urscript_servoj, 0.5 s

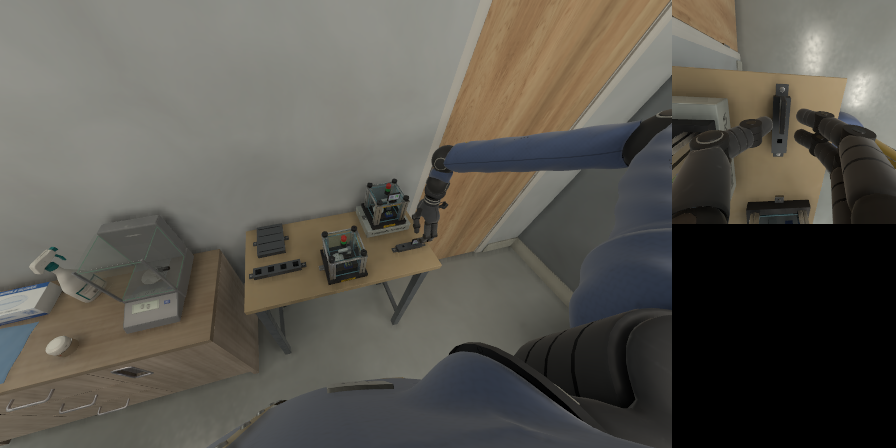R joints 94 63 -122 99 -65 0 -56, 652 -542 88, -8 1 -100, -100 0 8, 29, tips 0 -27 177, 15 25 178, -15 25 178. Torso joints 898. Base. Head -14 48. Camera 133 -29 862, 65 -16 -75, -25 -97 0
servoj([1.6436, 1.1065, -2.1336, 1.7210, -1.1357, 0.0053, -0.9743])
rq_move(206)
set_thumb([0.000, -0.027, 0.177])
set_index([0.015, 0.025, 0.178])
set_middle([-0.015, 0.025, 0.178])
set_torso([0.898])
set_base([0.000, 0.000, 0.0000])
set_head([-0.2502, 0.8378])

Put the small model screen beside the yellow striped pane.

servoj([1.6033, 1.0899, -2.1360, 1.6959, -1.1052, -0.0093, -0.9799])
rq_move(228)
set_thumb([0.000, -0.019, 0.177])
set_index([0.015, 0.019, 0.178])
set_middle([-0.015, 0.017, 0.178])
set_base([0.000, 0.000, 0.0003])
set_head([-0.2492, 0.8377])
